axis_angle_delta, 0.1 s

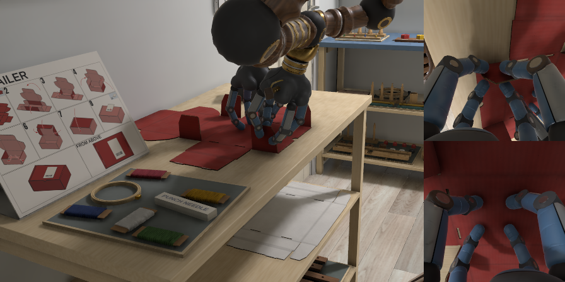R 566 -55 21, 0 0 -100, 72 69 0, 59, tips 0 -39 179, 39 0 179, 0 39 179, -39 0 179. L 446 99 53, 34 -1 -94, 68 70 24, 32, tips 0 26 178, 26 0 178, 0 -26 178, -26 0 178. Base. Camera -83 1254 485, 49 -81 -33, -86 -51 -5

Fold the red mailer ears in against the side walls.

right position: -0.1 -0.1 -1.1; rotation: -0.90 0.36 0.26 0.2; gripper: 6.5; thumb: 0.0 -0.3 0.1; index: 0.2 0.1 0.1; middle: 0.0 0.3 0.1; ring: -0.1 0.0 0.1
left position: 0.1 0.1 0.0; gripper: 2.6; thumb: 0.0 -0.3 -0.1; index: -0.5 0.0 -0.2; middle: 0.0 0.5 -0.1; ring: 0.5 0.0 -0.2
base: 0.0 0.0 0.0
